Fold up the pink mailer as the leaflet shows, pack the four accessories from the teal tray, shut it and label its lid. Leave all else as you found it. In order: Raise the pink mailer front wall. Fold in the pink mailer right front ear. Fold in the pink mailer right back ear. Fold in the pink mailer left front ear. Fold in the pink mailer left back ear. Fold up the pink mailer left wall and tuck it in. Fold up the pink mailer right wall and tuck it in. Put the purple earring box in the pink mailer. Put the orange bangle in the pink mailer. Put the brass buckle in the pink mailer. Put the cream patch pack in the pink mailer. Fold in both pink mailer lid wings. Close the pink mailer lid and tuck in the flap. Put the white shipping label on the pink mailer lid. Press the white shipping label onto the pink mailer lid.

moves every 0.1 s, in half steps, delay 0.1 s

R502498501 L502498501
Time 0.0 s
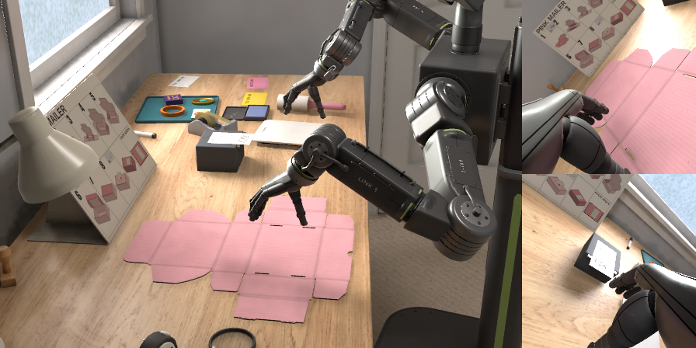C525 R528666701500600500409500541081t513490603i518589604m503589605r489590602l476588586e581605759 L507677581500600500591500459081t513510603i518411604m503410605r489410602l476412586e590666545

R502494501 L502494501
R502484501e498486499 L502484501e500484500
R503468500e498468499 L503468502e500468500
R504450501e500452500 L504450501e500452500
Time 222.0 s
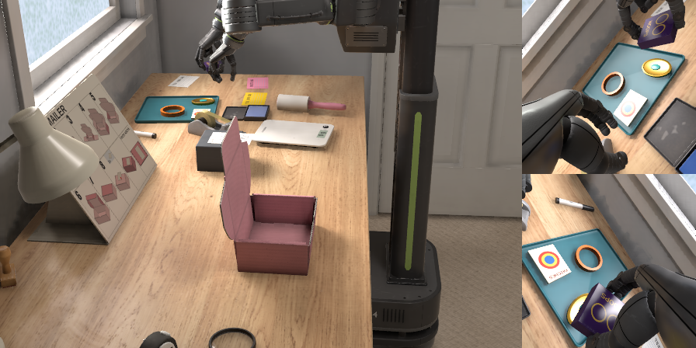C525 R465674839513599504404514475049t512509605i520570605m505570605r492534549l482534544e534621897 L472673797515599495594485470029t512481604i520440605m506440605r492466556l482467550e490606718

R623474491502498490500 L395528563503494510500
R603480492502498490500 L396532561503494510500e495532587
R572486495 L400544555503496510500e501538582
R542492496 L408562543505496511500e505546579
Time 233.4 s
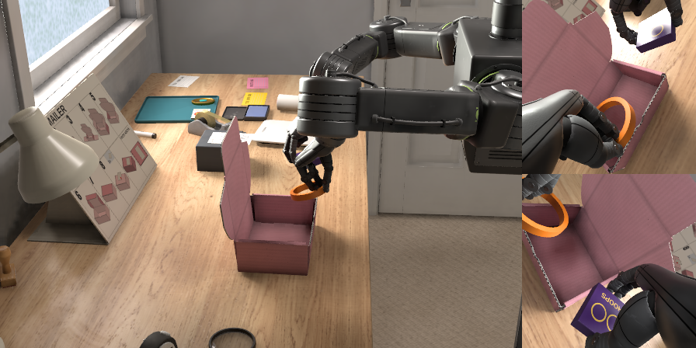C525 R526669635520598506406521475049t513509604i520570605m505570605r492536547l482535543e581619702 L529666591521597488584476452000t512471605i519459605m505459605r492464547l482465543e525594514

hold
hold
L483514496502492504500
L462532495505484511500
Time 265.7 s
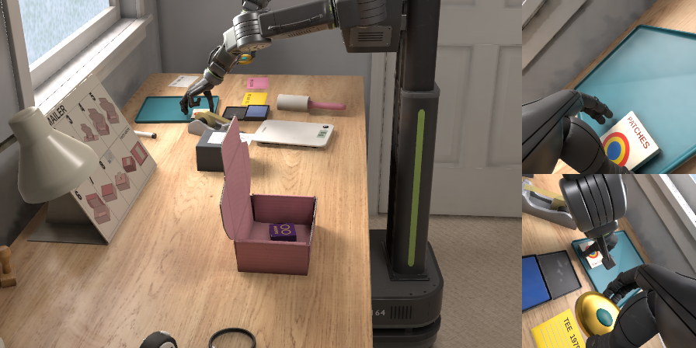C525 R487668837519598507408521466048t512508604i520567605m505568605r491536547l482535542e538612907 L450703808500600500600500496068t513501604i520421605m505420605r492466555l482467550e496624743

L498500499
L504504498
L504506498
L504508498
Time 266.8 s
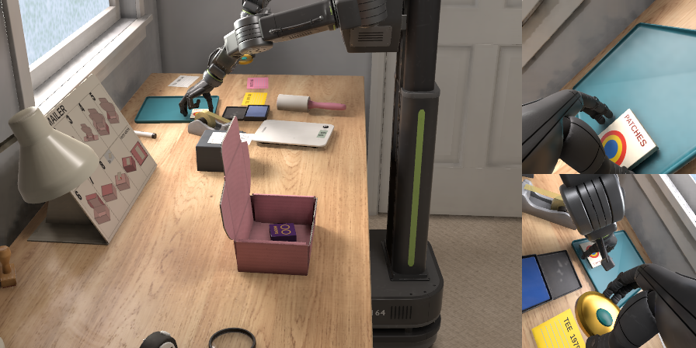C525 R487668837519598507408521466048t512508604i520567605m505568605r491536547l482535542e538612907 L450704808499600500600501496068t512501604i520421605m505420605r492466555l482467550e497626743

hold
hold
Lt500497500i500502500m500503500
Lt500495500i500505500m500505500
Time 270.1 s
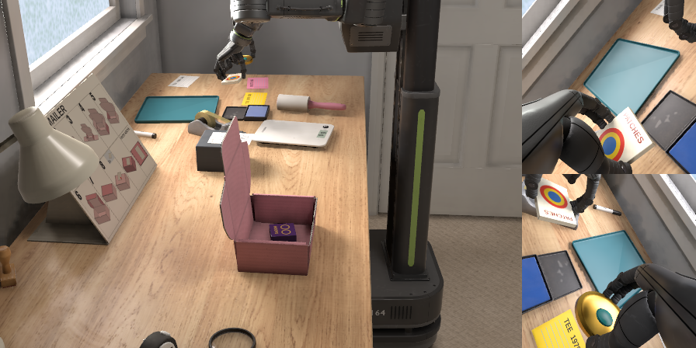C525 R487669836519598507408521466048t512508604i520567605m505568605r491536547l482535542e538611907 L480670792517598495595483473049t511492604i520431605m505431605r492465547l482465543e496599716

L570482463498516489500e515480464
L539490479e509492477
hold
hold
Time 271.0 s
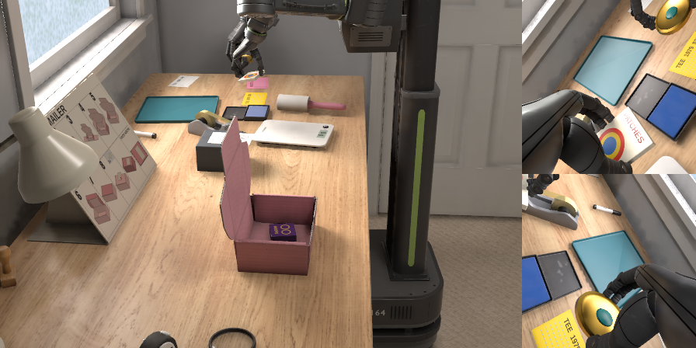C525 R487669836519598507408521466048t512508604i520567605m505568605r491536547l482535542e538611907 L493666785523597491590476463049t512493605i520432605m505431605r492464547l482465543e499594708

B498508499
B496513499
B495519499
R503496495 L503498495 B493524498
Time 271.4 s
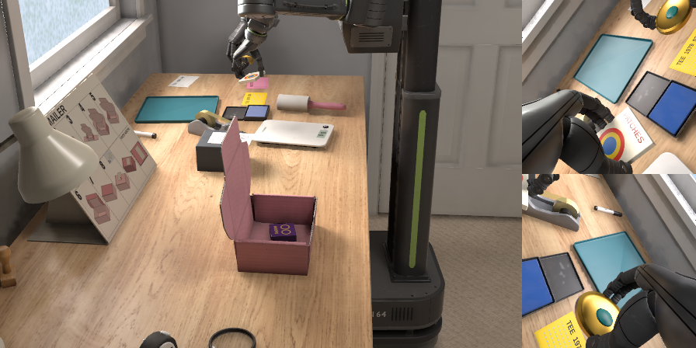C525 R488669834519598507408521467048t512508604i520567605m505568605r491536547l482535542e538611904 L494667783523597491590475463049t512493605i520432605m505431605r492464547l482465543e500594705

B492530497
B490535497
B489539497
B487543496
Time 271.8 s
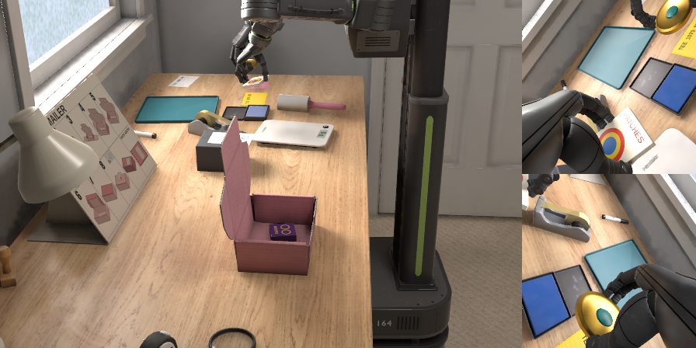C525 R492669822519598507408521467048t512508604i520567605m505568605r491536547l482535542e542611891 L497666770523597491589476463049t512493605i520432605m505431605r492464547l482465543e502594693

B486548496
B485553495
B485556495
B484559495
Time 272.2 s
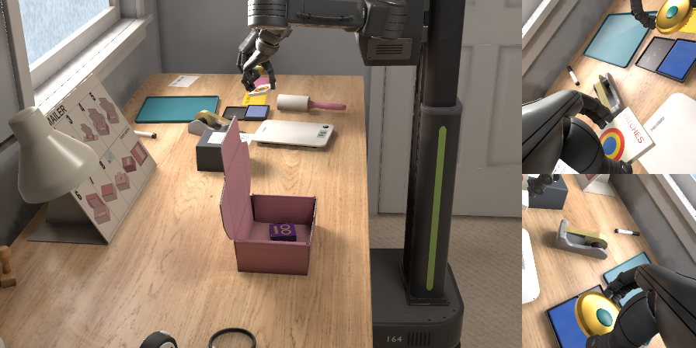C525 R497669802519598506407520468048t512508604i520567605m505568605r491536547l482535542e549611871 L502666751522597490589476461049t512493605i520432605m505431605r492464547l482465543e506594673

B482562495
B481565494
Lt504471494 B481567494
B481568494
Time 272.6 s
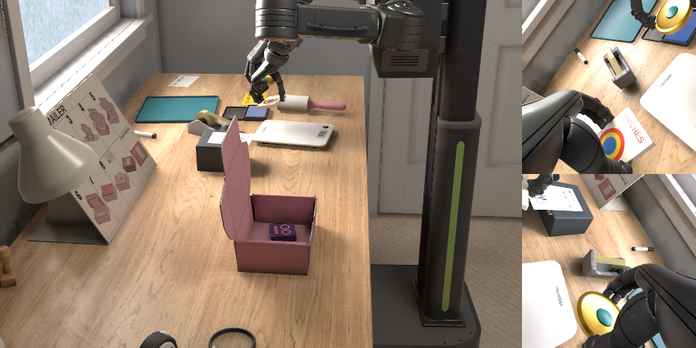C525 R504669776520598506407521470048t512508604i520567605m505568605r491536547l482535542e557611845 L508666725522597490588476460049t512493605i520432605m505431605r492464547l482465543e511594648

B481570494
B480571494
B480571494
B480571494
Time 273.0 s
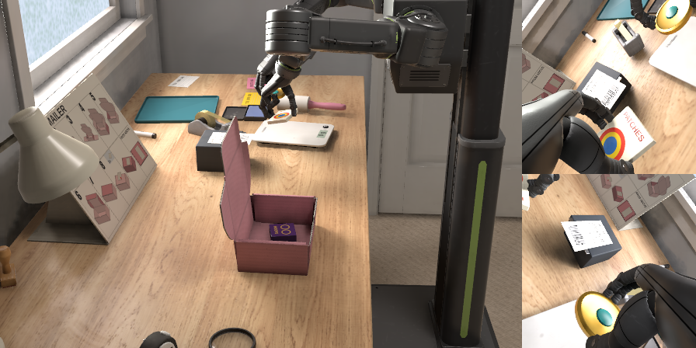C525 R511669747520598506406521472048t512508604i520567605m505568605r491536547l482535542e565611815 L514666696522597490588476458049t514492605i520431605m505431605r492464547l482465543e516594619

B480571494
B480570494
Lt501471494 B481568495
B482566495
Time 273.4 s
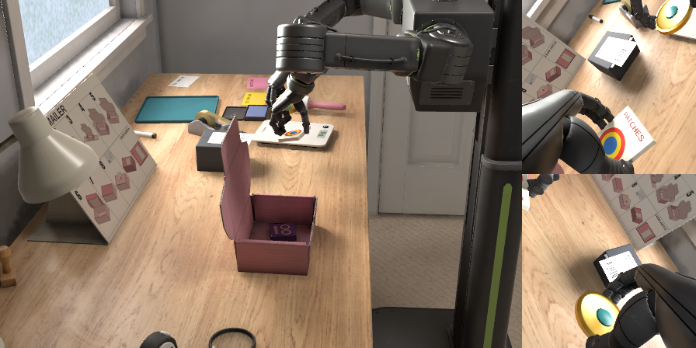C525 R518669717520598506406521473048t512508604i520567605m505568605r491536547l482535542e573611784 L520666666522597489587476457049t514492605i520431605m505431605r492464547l482465543e520594589

B482564494
B482562494
B483559495
B485556496
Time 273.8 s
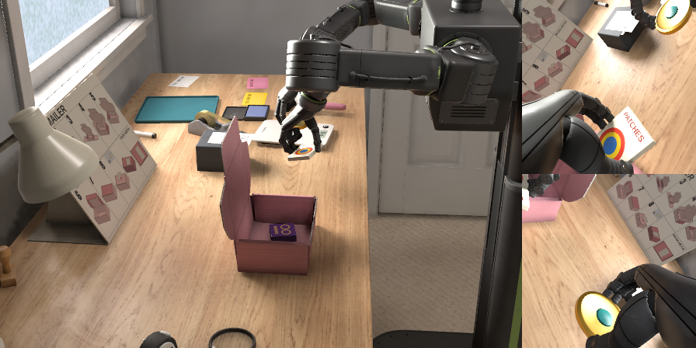C525 R523669690520598505405521475048t512508604i520567605m505568605r491536547l482535542e580611756 L524666639522597489586476455049t513492604i520431605m505431605r492464547l482465543e523594561

B486552496
B486548496
B487543496
B489538496
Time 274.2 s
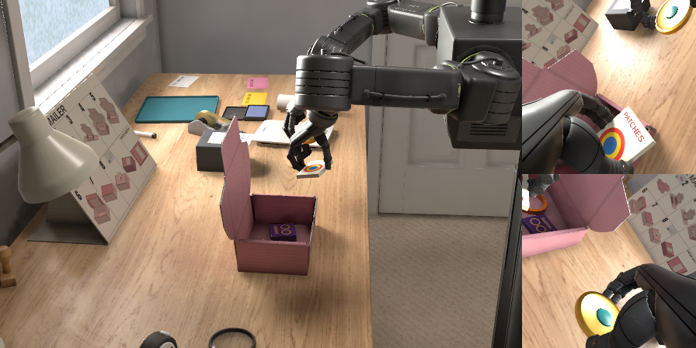C525 R527669667520598505405521476048t512508604i520567605m505568605r491536547l482535542e585611732 L528667616522597489585476454049t513492604i520431605m505431605r492464547l482465543e526594539

B491534497
B492529498
Lt500471494 B493524498
B495519498
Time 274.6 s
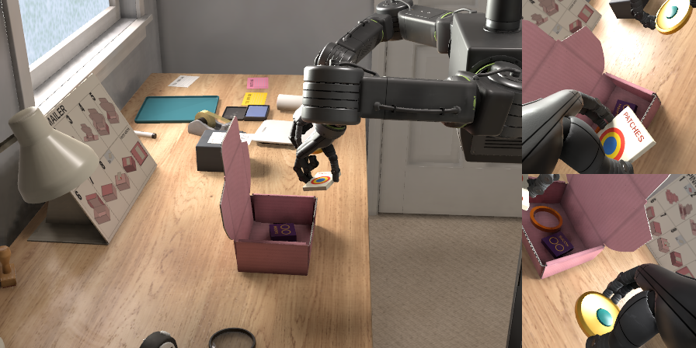C525 R530669653520598505405521477048t512508604i520567605m505568605r491536547l482535542e588611717 L530666601521597489585476453049t513492604i520431605m505431605r492464547l482465543e527594524

B497513499
B498507499
hold
hold
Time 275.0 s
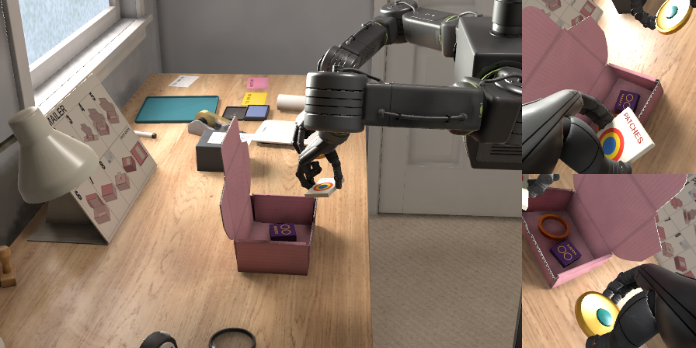C525 R531669647520598505405521477048t512508604i520567605m505568605r491536547l482535542e589611711 L531666595521597489585476453048t511492604i520431605m505431605r492464547l482465543e528594519

Lt503472495
hold
hold
L480510493502494504500
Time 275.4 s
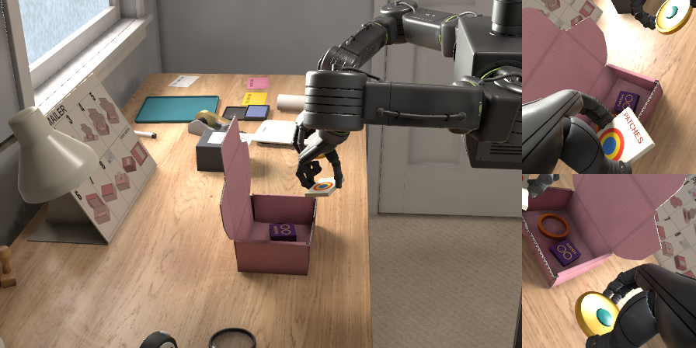C525 R531669647520598505405521477048t512508604i520567605m505568605r491536547l482535542e589611711 L531666596521597488585476453049t511492604i520431605m505431605r492464547l482465543e528594519

L454524492504488508500
L425540489505482513500
L404552486506476516500
L396560485508472520500e496544495
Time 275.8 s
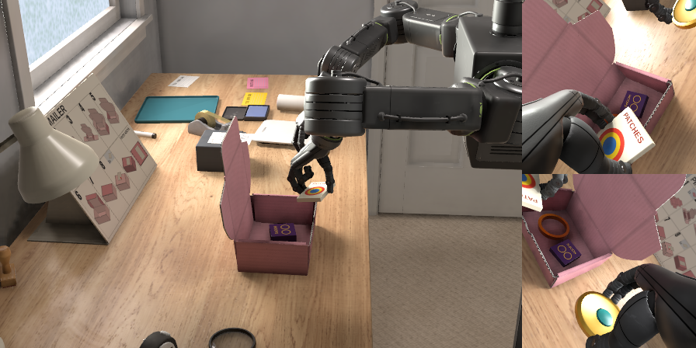C525 R531669647520598505405520477048t512508604i520567605m505568605r491536547l482535542e589611711 L524670595519598491588479457049t511492604i520431605m505431605r492464547l482465543e528597518

L401568484508472520500t504471495m499514497e496550502
L426574487508480520500e495552507
L455580491506488519500e498556510
L479580495506496516500
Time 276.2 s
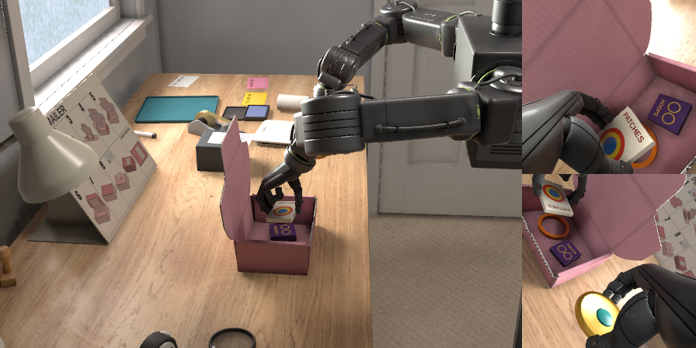C525 R531669647520598505405521477048t512508604i520567605m505568605r491536547l482535542e589611711 L508681593510599497595490470049t513493605i520431605m505431605r492464547l482465543e527604518

L495580497504498515500
L501570498504500512500
L504556498
L501544498t501471494
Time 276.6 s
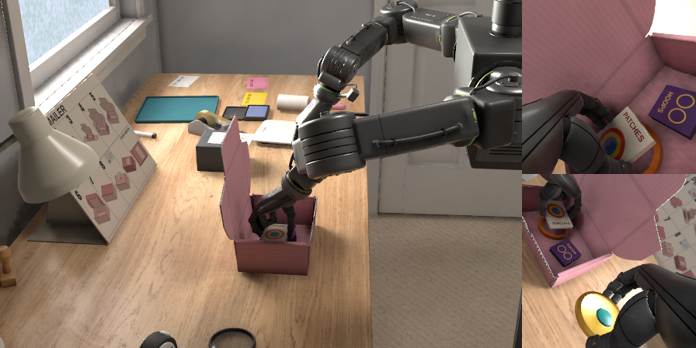C525 R531669647520598505405521477048t512508604i520567605m505568605r491536547l482535542e589611711 L505694593502600499596498472049t513493605i520431605m505432605r492464547l482465543e527614519

L503536500
L503524500
hold
hold
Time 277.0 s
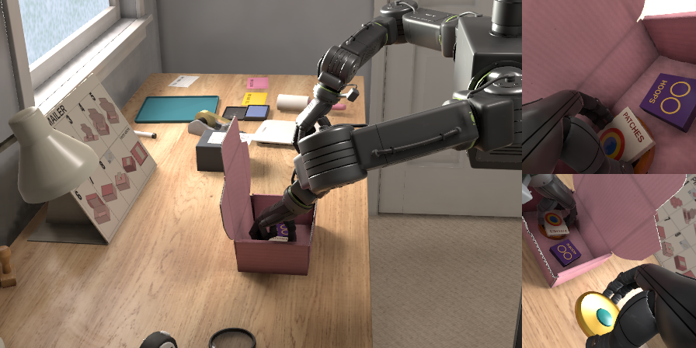C525 R531669647520598505405521477048t512508604i520567605m505568605r491536547l482535542e589611711 L505701593500600500596500472049t513493605i520431605m505431605r492464547l482465543e528619520

hold
Lt501478497i499511499m500510498
Lt500493500i500504500m500504500
Lt500501500i500499500m500499500
Lt500501500i500499500m500499500
Lt500501500i500498500m500498500
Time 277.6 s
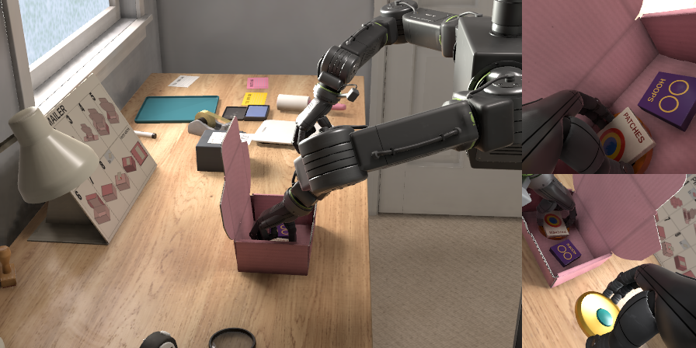C525 R531669647520598505405521477048t512508604i520567605m505568605r491536547l482535542e589611711 L505701593500600500596500472051t512495605i520431605m505431605r492464547l482465543e528619520

Lt500501500i500498500m500498500
Lt500505500i500494500m500494500r500501501l500501501
Lt500506500i500491500m500492500r500502503
Lt500503500i500493500m500492500r500501505l500502504
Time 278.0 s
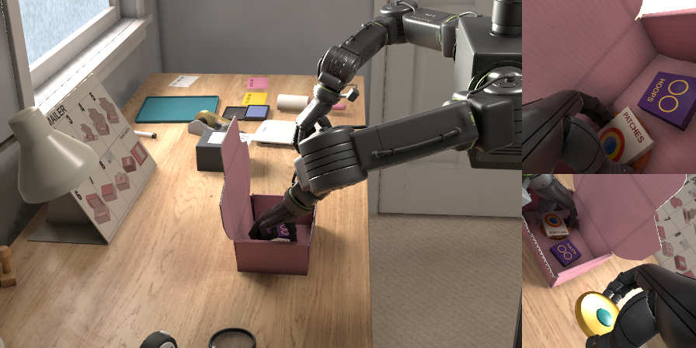C525 R531669647520598505405521477048t512508604i520567605m505568605r491536547l482535542e589611711 L505701593500600500596500472060t512498605i520426606m505426605r492465547l482465543e528619520

Li500498500l500501503
Lr500500502l501502503
Lt500499500r500500502l501500504
L501494498
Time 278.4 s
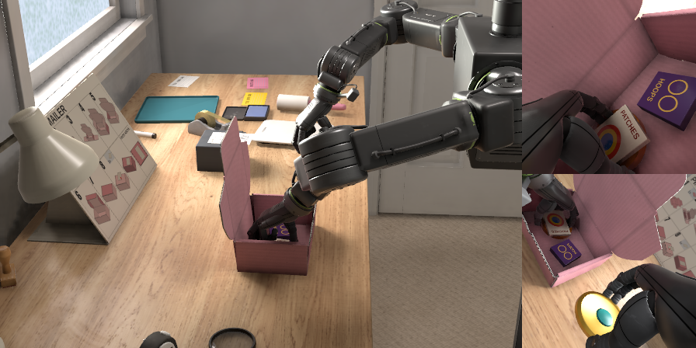C525 R531669647520598505405521477048t512508604i520567605m505568605r491536547l482535542e589612711 L505701593500600500596500472067t512500605i520421606m505420605r492466552l482468547e528619520

L501474498m501500500r500500502e498482496
L501448498m500501500r500500502l500500501e497464490
L501414498m500502500e497444483
L500390493501500498500e500428476
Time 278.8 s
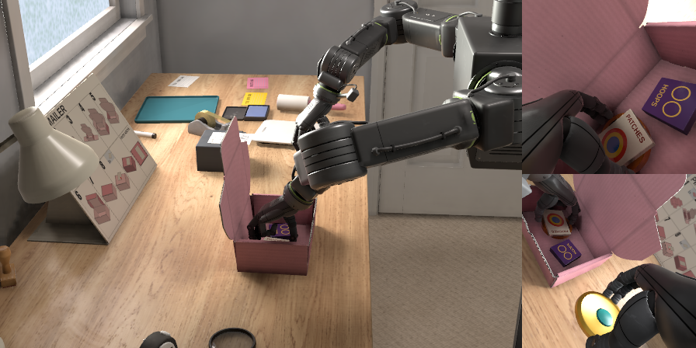C525 R531669647520598505405521477048t512508604i520567605m505568605r491536547l482535542e589611711 L505696593500600500596500472066t512500605i520422606m505421605r492466554l482467550e527617520

Re497500498 L501386467506500492500r500500501e513422443
L502394438512502486500e530426409
L502412406517502480500
R500498493 L499424387521502473500
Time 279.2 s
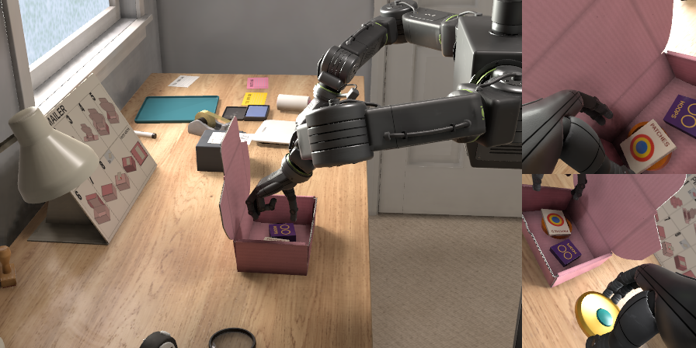C525 R531669647520598505405521477048t512508604i520567605m505568605r491536547l482535542e589611711 L505678587504600504596497471065t512500605i520422606m505422605r492466555l482467550e529605511

R489504478500502503500 L484428384527500472500
R475512456499506504500 L467426391532496476500
R458522431500510507500 L444424406535490481500
R444528409499514509500 L428424422535484485500
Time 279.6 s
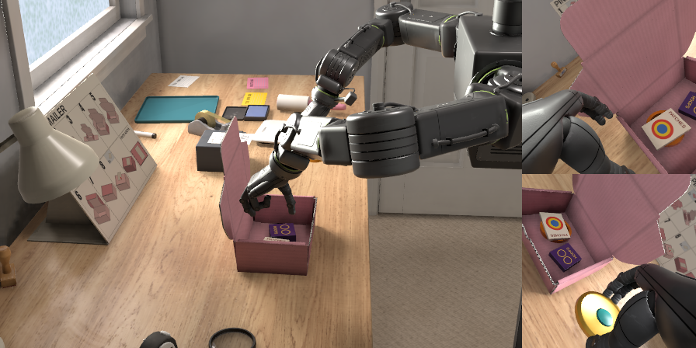C525 R529670643519598504404519479048t512508604i520567605m505568605r491536547l482535542e586612710 L502666570518597519595488471065t512500605i520422606m505422605r492466555l482467550e541599489

R436532396499516512500 L428432442531484490500
R433534390498516513500e396538412 L441446459525486493500e521492481
R435538391498516513500e402526407 L464464475
R442542398498516513500e414518407
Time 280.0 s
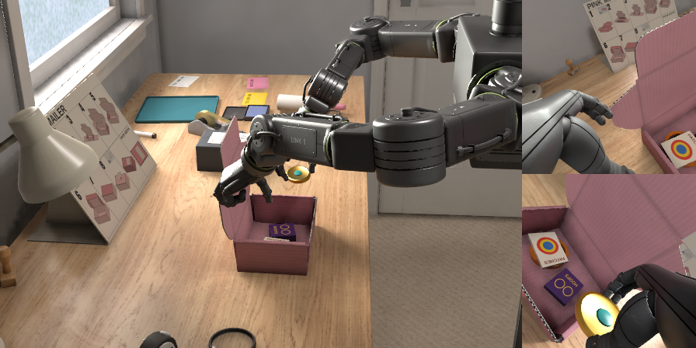C525 R519675629515599503402515487048t512508604i520567605m505568605r491536547l482535542e570618698 L492656561522591535596486476065t512500605i520422606m505422605r492466555l482467550e549598481

R456554423498512516500e439526423
R474566450498506516500e468536448
R488574475498502516500e491546471
R499576492498500516500e504550483
